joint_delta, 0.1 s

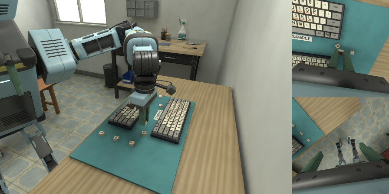R joints 146 8 -74 99 -63 104 -82, 365 26 263, 0 0 -100, 0 -100 0, 110. L joints -20 117 51 106 105 -81 55, 489 381 87, 1 0 -100, 32 -95 0, 15. Torso joints 328. Base. Camera 812 57 441, -61 62 -50, 71 71 2

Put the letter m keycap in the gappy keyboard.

R499500499501499499500500 L549398486589464449524485 T501
